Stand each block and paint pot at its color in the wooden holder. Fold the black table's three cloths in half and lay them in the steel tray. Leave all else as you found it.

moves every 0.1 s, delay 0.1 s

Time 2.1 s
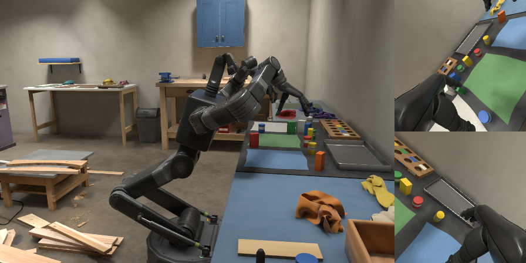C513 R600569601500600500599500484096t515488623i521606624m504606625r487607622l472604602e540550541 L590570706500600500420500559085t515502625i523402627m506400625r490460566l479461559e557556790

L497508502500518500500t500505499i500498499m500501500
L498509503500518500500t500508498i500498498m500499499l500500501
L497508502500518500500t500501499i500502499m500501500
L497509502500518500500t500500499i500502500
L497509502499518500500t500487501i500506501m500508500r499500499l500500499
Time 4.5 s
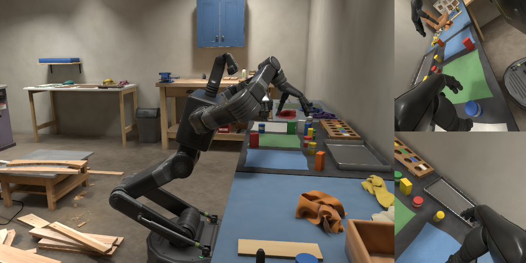C513 R600569601500600500599500484096t515488623i521606624m504606625r487607622l472604602e540550541 L588592709500600500489500599065t515493624i523413626m506413625r490460566l478461559e551571796

L499498500
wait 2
L499501500
L499505500
L500510501
L500515502t500499500i501498499m500501500
L500519502
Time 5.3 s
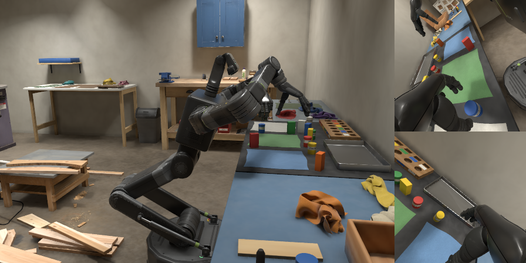C513 R600569601500600500599500484096t515488623i521606624m504606625r487607622l472604602e540550541 L588595709500600500489500599065t515493624i523413626m506413625r490460566l478461559e550572796

L500522501t500492500i500502500m500504500r500500499l501500499
L499522500t500499500i500504500m500501500r500500499l501500500
L500519500t500494500i500505501m500503500
L499515500t500503500i500502500m500499500r500500501
L499510500
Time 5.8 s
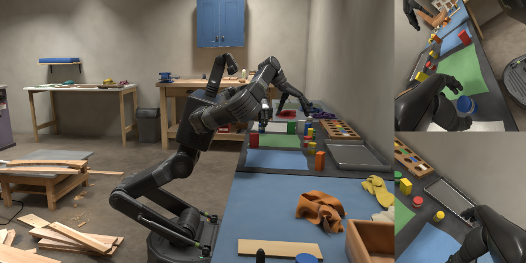C513 R600569601500600500599500484096t515488623i521606624m504606625r487607622l472604602e540550541 L588604710500600500489500599058t515488624i524415625m506416625r490460566l479461559e548574797

Lt500503500m500499500
L499501499
hold
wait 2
Lt500497500i500503500m500503500
Lt500495500i500505500m500505500
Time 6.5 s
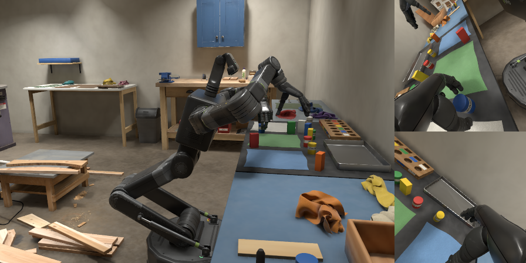C513 R600569601500600500599500484096t515488623i521606624m504606625r487607622l472604602e540550541 L588607710500600500489500599060t515490624i524416625m506416625r490460566l479461559e547574797

Lt500495500i500505500m500505500
Lt500496500i500505500m500505500
Lt500496500i500505500m500505500
Lt500496500i500505500m500505500
Lt500496500i500505500m500505500
